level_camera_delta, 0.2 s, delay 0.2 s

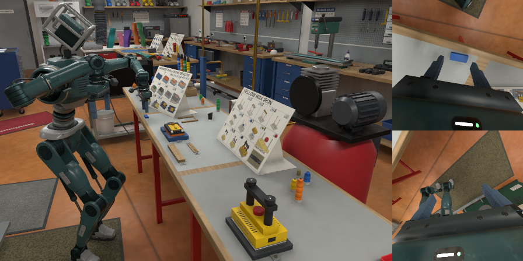R -408 390 1261, 0 100 0, -18 0 -98, 110. L -326 566 1867, 0 100 0, -39 0 92, 64. Base. Camera 622, 0 36 93, 100 1 0

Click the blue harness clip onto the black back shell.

R500501499 L499518503501500501500 B500500500
